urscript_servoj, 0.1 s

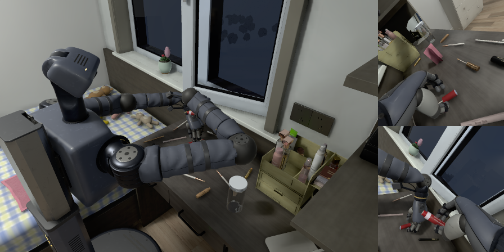R joints 97 47 -87 118 56 -64 60, 558 -99 252, 23 9 -97, 91 34 25, 12, tips 15 31 125, 24 58 125, 6 58 125, -10 43 56, -22 42 51. L joints 74 1 -75 35 106 -80 -85, 606 -31 40, 0 0 -100, 38 92 0, 32, tips 15 -23 124, 24 -70 125, 6 -71 126, -10 -40 66, -22 -39 59. Torso joints 605. Base. Camera -239 -703 880, 63 52 -57, 64 -77 0
servoj([1.6939, 0.8189, -1.5168, 2.0628, 0.9716, -1.1244, 1.0441]) # right
rq_move(224) # right
set_thumb([0.015, 0.031, 0.125]) # right
set_index([0.024, 0.058, 0.125]) # right
set_middle([0.006, 0.058, 0.125]) # right
set_ring([-0.010, 0.043, 0.056]) # right
set_little([-0.022, 0.042, 0.051]) # right
servoj([1.2941, 0.0142, -1.3152, 0.6044, 1.8540, -1.3883, -1.4826]) # left
rq_move(169) # left
set_thumb([0.015, -0.023, 0.124]) # left
set_index([0.024, -0.070, 0.125]) # left
set_middle([0.006, -0.071, 0.126]) # left
set_ring([-0.010, -0.040, 0.066]) # left
set_little([-0.022, -0.039, 0.059]) # left
set_torso([0.605])
set_base([0.000, 0.000, 0.0000])

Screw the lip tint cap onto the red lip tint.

rq_move(255) # right
set_thumb([0.017, 0.049, 0.119]) # right
set_index([0.022, 0.049, 0.122]) # right
set_middle([0.006, 0.051, 0.122]) # right
set_ring([-0.010, 0.044, 0.056]) # right
set_little([-0.021, 0.041, 0.051]) # right
servoj([1.2646, 0.0277, -1.3361, 0.6251, 1.8580, -1.3629, -1.4974]) # left
rq_move(171) # left
set_little([-0.021, -0.040, 0.059]) # left
set_base([0.000, 0.000, 0.0005])
